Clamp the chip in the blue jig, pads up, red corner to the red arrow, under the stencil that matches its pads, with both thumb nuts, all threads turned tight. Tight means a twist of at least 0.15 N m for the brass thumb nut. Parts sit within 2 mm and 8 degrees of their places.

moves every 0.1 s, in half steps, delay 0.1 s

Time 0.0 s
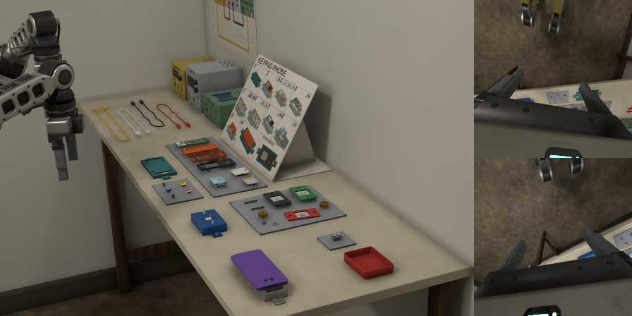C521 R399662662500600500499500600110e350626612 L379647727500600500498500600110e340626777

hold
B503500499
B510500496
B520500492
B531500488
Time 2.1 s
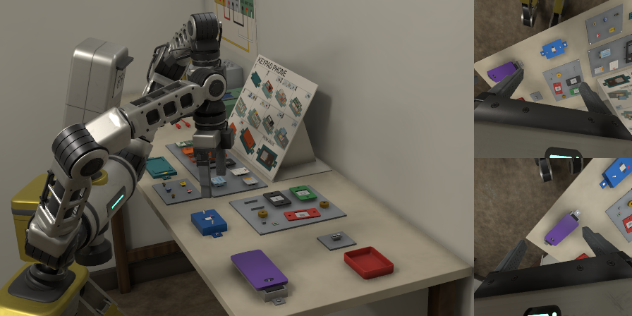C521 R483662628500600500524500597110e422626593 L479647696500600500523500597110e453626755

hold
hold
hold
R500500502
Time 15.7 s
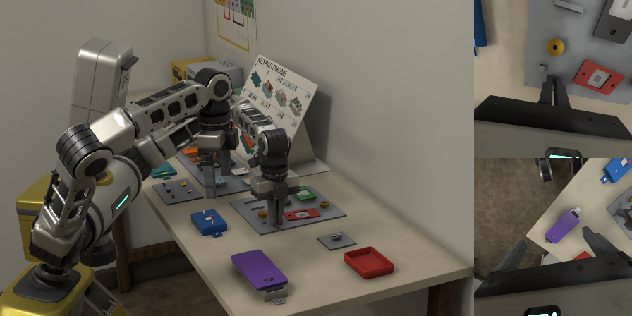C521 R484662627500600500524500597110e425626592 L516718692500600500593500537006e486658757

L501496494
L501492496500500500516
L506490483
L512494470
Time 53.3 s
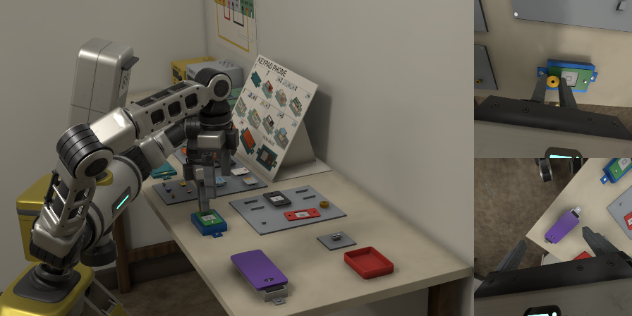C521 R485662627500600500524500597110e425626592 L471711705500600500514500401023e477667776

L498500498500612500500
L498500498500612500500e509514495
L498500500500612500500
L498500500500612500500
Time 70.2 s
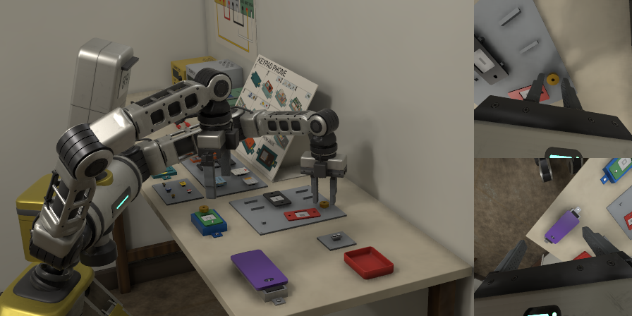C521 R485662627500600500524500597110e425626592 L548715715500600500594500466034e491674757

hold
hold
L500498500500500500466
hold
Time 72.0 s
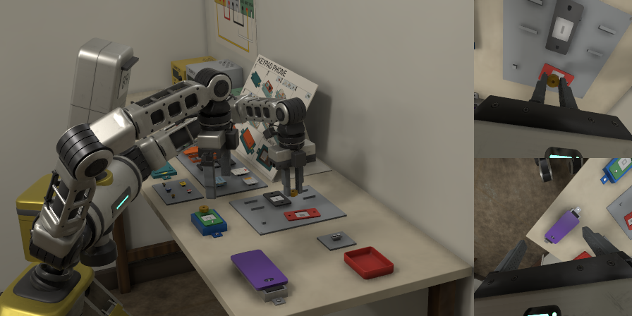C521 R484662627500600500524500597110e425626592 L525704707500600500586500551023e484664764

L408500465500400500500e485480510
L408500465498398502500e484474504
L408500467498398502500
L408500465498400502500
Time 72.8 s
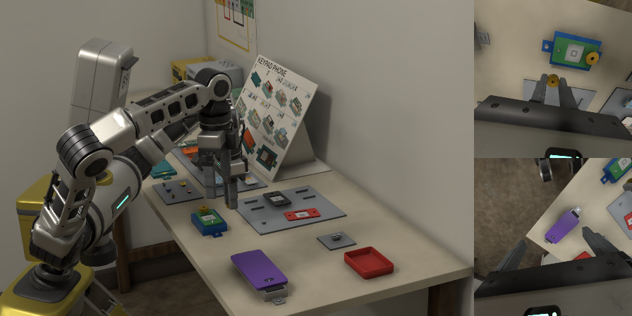C521 R485662627500600500524500597110e425626592 L486704693501600500458500591023e478652765

L461520486498418502500e490474485
L481520493500442500500
L493514497500468500500
hold
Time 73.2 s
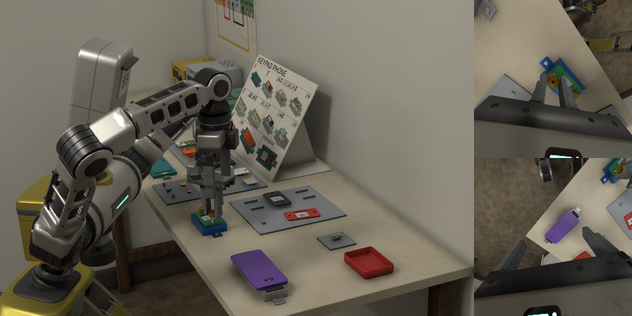C521 R484662627500600500524500597110e425626592 L477708690500600500415500552023e476646762

L500500500
hold
hold
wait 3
L500500500500488500500
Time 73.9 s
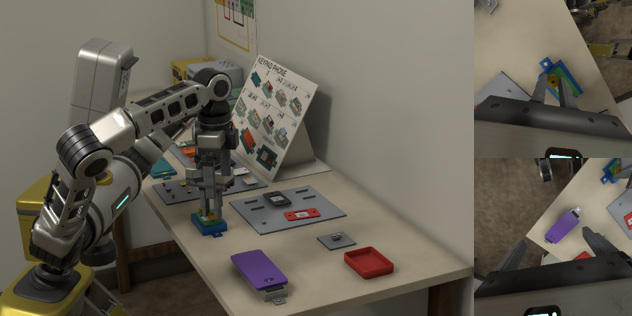C521 R484662627500600500524500597110e425626592 L477709690500600500412500548023e476646761

L500500500500476500500
L500502500500470500500
L500504500500470500500
L500506500500482500500
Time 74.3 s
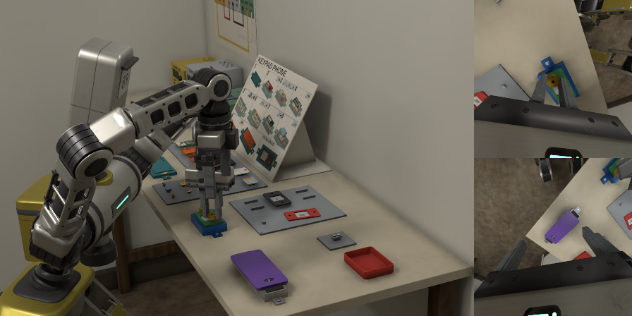C521 R484662627500600500524500597110e425626592 L477709690500600500405500532023e475645761

L500506500
hold
hold
L500500500500546500500
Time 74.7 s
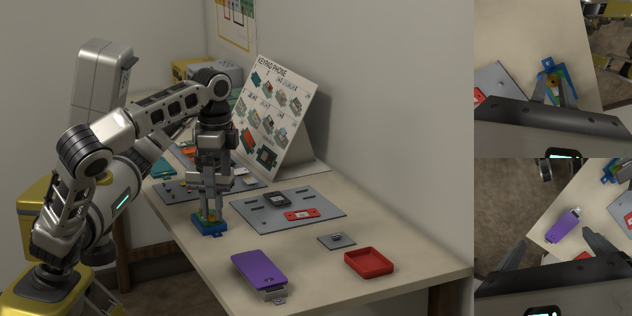C521 R484662627500600500524500597110e425626592 L477710690500600500404500527023e475645761

L500500500500592500500
L500500500500612500500e517524504
L500500498500612500500
L500500498500612500500
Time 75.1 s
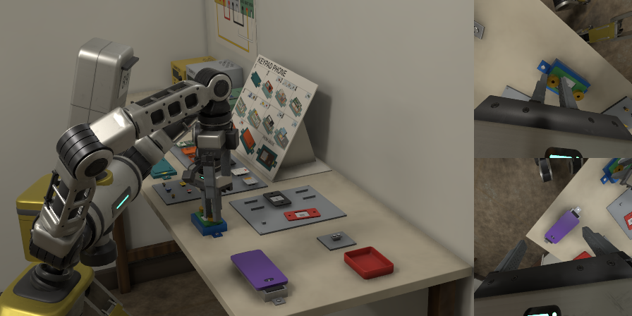C521 R485662627500600500524500597110e425626592 L477710690500600500439500579023e478649762

L500500498500612500500
L500500500500614500500e514524502
L500500500500614500500
L500500500500612500500
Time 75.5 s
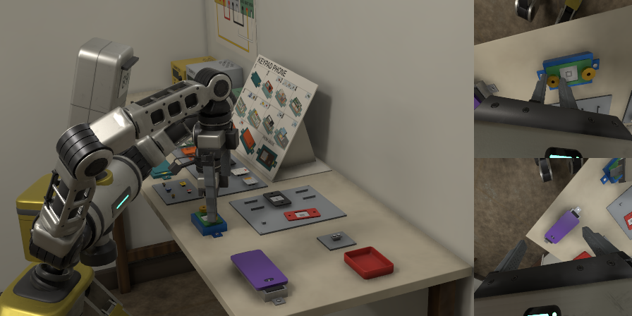C521 R484662627500600500524500597110e425626592 L477710690500600500517500598023e482655762

L500500498500612500500e512522498
L500500498500614500500
L500500498500614500500
L500500500500612500500e512522496
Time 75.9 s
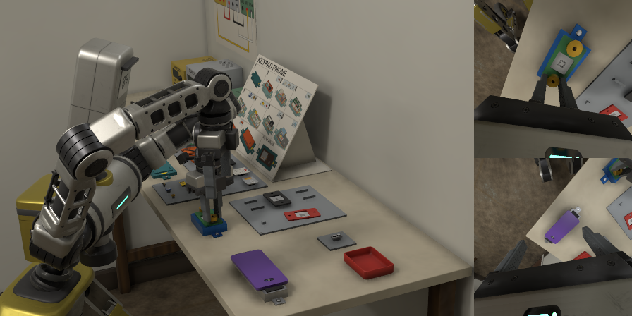C521 R485662627500600500524500597110e425626592 L477710690500600500584500554023e484660761

L500500500500612500500
L500500500500614500500
L500500500500614500500e509520495
L500500500500612500500
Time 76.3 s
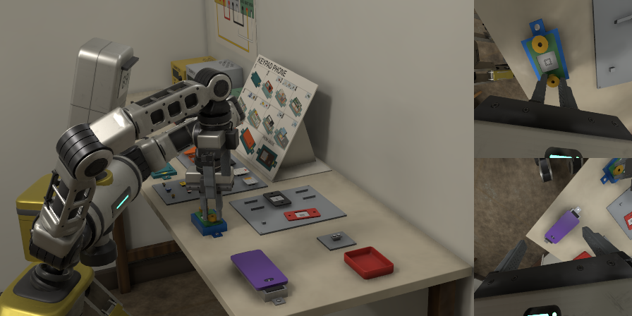C521 R485662627500600500524500597110e425626592 L477710690500600500597500474023e487665761

L500500500500612500500
L500500500500614500500
L500500500500614500500e507518495
L500500500500614500500
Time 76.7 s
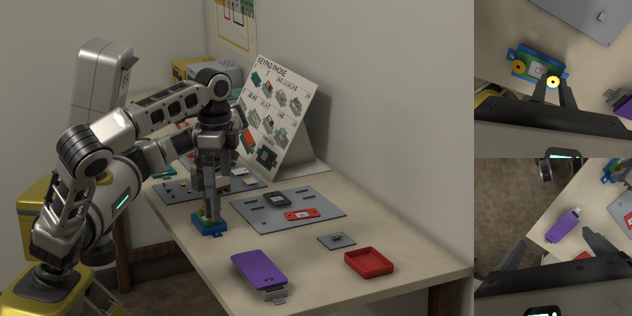C521 R484662627500600500524500597110e425626592 L477710690500600500546500411023e489670759

L500500500500612500500e503508495
L500500500500612500500e500498498
L500500500500614500500
L500500500500614500500e500498498
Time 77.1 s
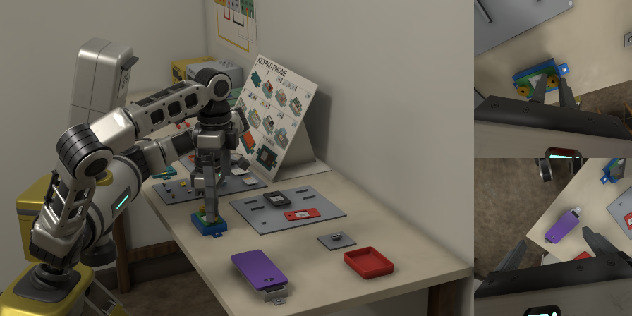C521 R484662627500600500524500597110e425626592 L477711690500600500466500406023e490672759

L500500500500614500500
L500500500500612500500e503510495
L500500500500606500500
L500500500500568500500
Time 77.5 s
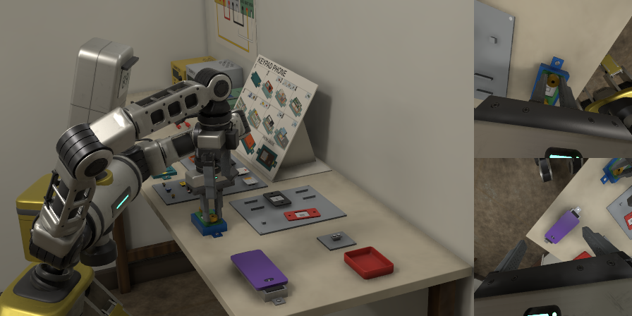C521 R485662627500600500524500597110e425626592 L477711690500600500408500461023e491674758

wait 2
L500498500500500500500
hold
L500500500500500500510
L500500500500496500500
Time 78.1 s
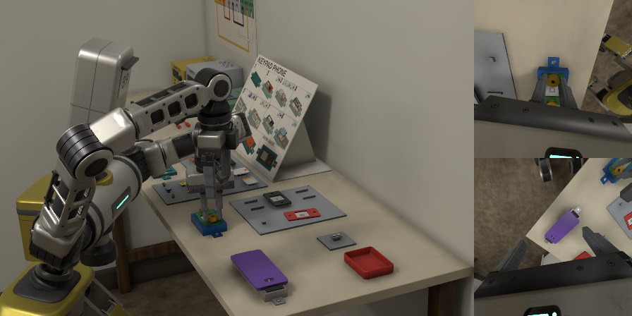C521 R485662627500600500524500597110e425626592 L477711690500600500402500481023e491676757

L500500500500486500500
L500500500500450500500e495484505
L500500500500412500500
L500500500500394500500
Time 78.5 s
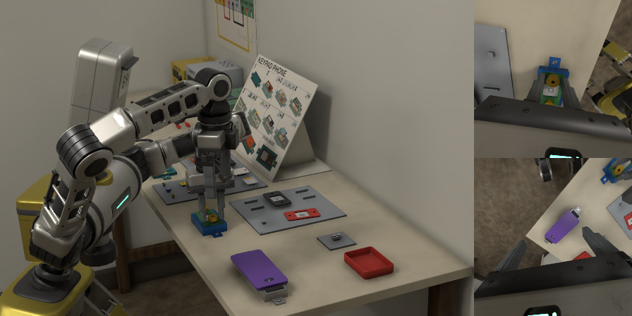C521 R485662627500600500524500597110e425626592 L477711690500600500406500465033e491674758

L500500500500392500500e491476505
L500500500500392500500
L500500500500390500500
L500500500500390500500e491478505
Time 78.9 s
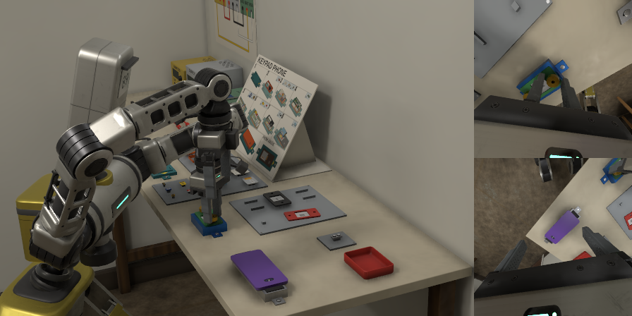C521 R484662627500600500524500597110e425626592 L477711690500600500458500409033e489670759

L500500500500390500500
L500500500500390500500
L500500500500390500500e488476504
L500500500500392500500
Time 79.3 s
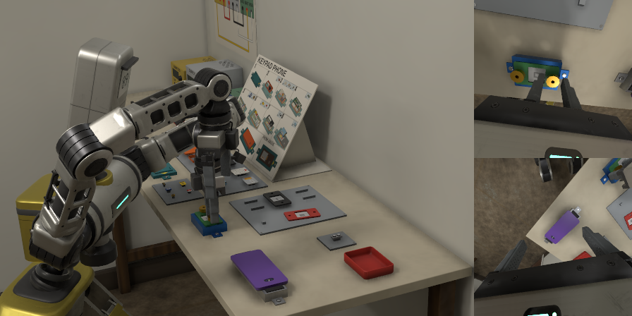C521 R484662627500600500524500597110e425626592 L477711690500600500537500407033e487666760

L500498500500392500500
L500500500500390500500e488476504
L500500500500390500500
L498500500500390500500
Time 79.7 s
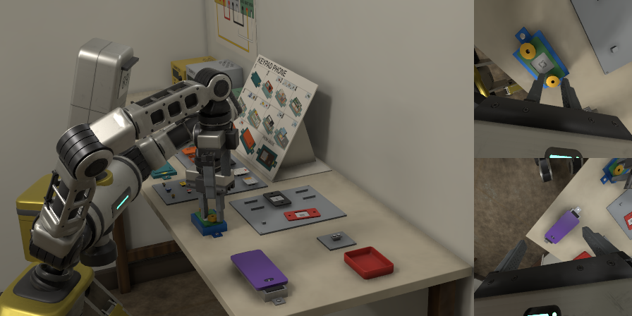C521 R485662627500600500524500597110e425626592 L477711690500600500593500462033e485660761

L500500500500390500500e486474502
L500500500500392500500
L500500500500392500500
L500500500498390500500e482474501
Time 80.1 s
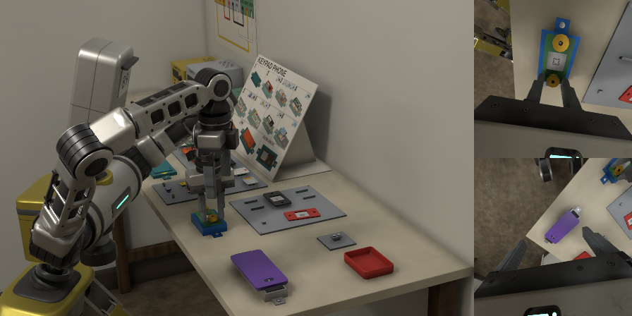C521 R484662627500600500524500597110e425626592 L476711690500600500591500541033e482655762

L500500500500390500500
L500498500500390500500
L500500500500390500500e482474499
L500500500500392500500
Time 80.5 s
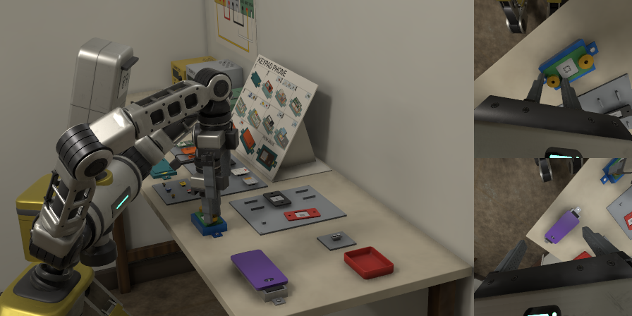C521 R484662627500600500524500597110e425626592 L477711690500600500534500594033e479650762

L500500500500392500500
L500500500498390500500e477470497
L500500500500390500500
L500498500500392500500
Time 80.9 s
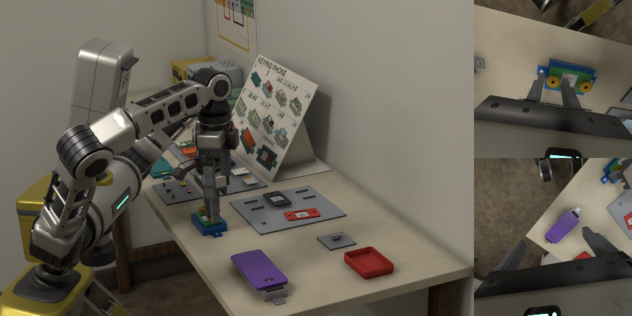C521 R485662627500600500524500597110e425626592 L477711690500600500456500590033e474644761

L500500500500396500500
L500500500500426500500e481476493
L500500500500460500467
hold
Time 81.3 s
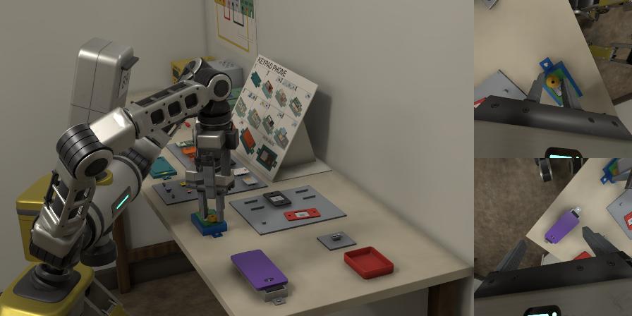C521 R484662627500600500524500597110e425626592 L477711690500600500408500540033e470638759

L500500500500510500500
L500500500500552500500
L500500500500590500500
L500500500500608500500e524530509
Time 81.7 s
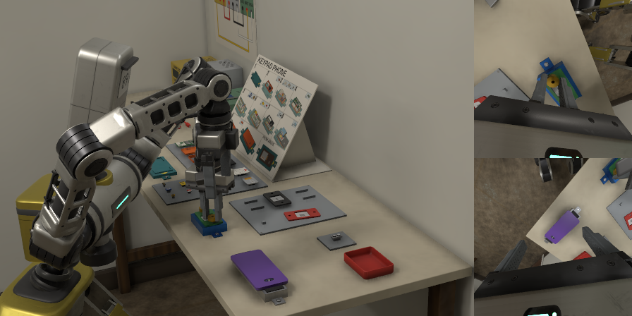C521 R484662627500600500524500597110e425626592 L476711690500600500412500548023e471639760

L500500500500610500500
L500500500500610500500
L500500500500610500500e519526505
L500500500500612500500
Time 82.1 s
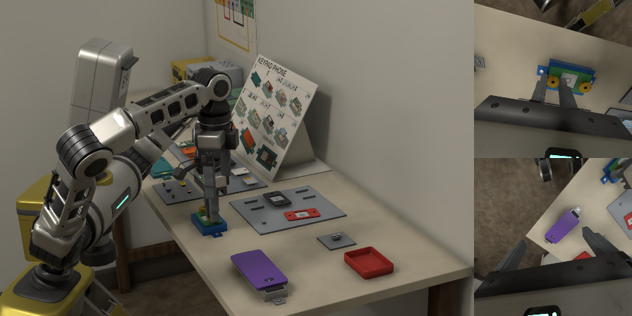C521 R485662627500600500524500597110e425626592 L476711690500600500473500596023e476646761

L500500500500612500500
L500500500500612500500e516524502
L500500500500610500500
L500500500500610500500
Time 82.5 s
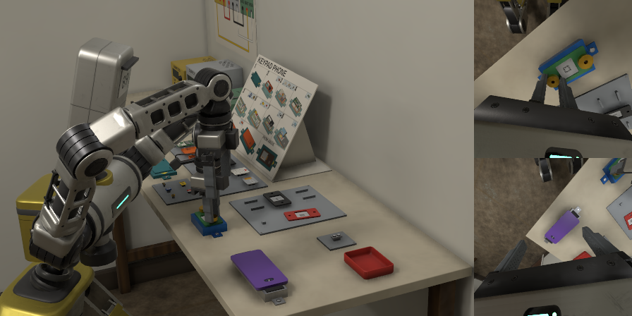C521 R485662627500600500524500597110e425626592 L476711690500600500552500585023e480652762

L500500500500612500500e514524500
L500500498500612500500
L500500498500612500500
L500500498500610500500e512522498
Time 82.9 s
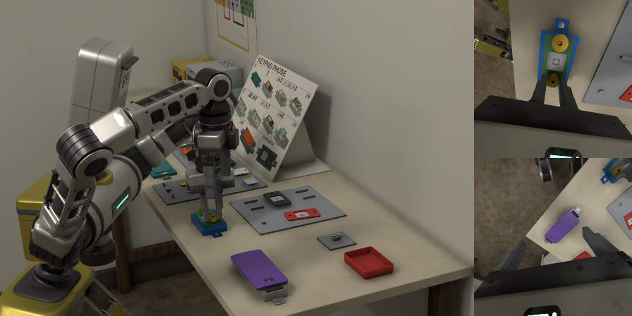C521 R484662627500600500524500597110e425626592 L476711690500600500598500520023e483657762

L500500498500610500500
L500500498500612500500
L500500498500612500500e512520496
L500500498500612500500
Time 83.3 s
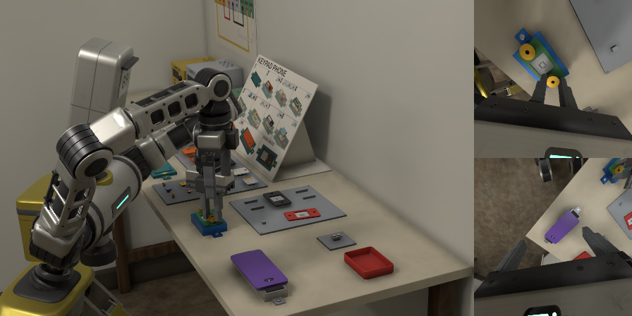C521 R485662627500600500524500597110e425626592 L477711690500600500582500443023e486662761

L500500500500612500500
L500500500500612500500e507518495
L500498500500610500500
L500498500500610500500
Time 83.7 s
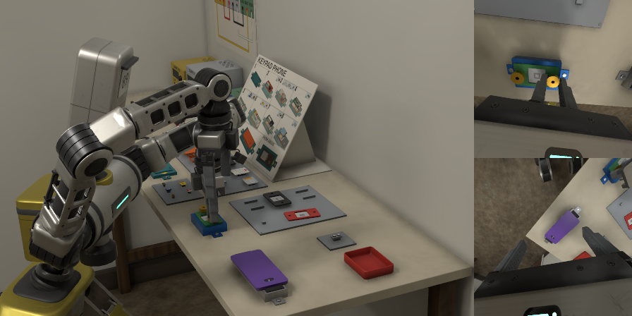C521 R485662627500600500524500597110e425626592 L477711690500600500514500401023e488667760

L500498500500612500500
L500498500500612500500e509522493
L500498500500612500500
L500498500500612500500e507518493
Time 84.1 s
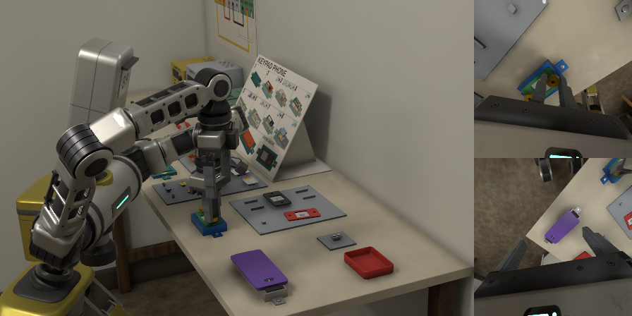C521 R485662627500600500524500597110e425626592 L477711690500600500437500422023e490672759

L500498500500604500500
L500498500500566500500
hold
hold
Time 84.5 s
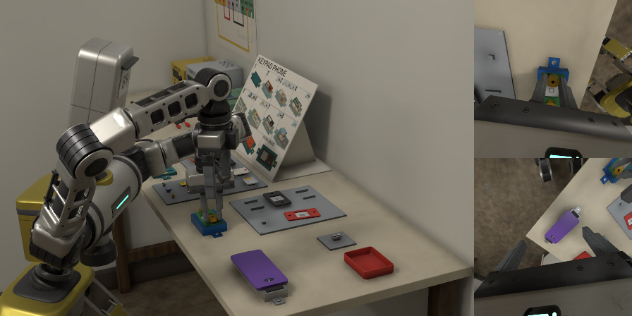C521 R485662627500600500524500597110e425626592 L477711690500600500402500480023e491676757

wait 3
L500496500
hold
hold
L500498500500496500510
L500498500500486500500
L500498500500450500500
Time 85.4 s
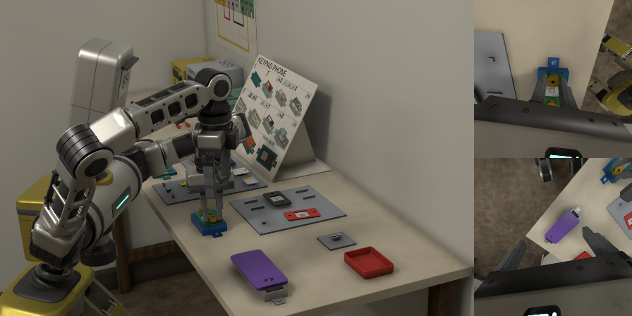C521 R485662627500600500524500597110e425626592 L477711690500600500402500480029e491676757

L500500500500414500500e493480507
L500502500500394500500
L498500500500390500500e491476507
L498500500500392500500
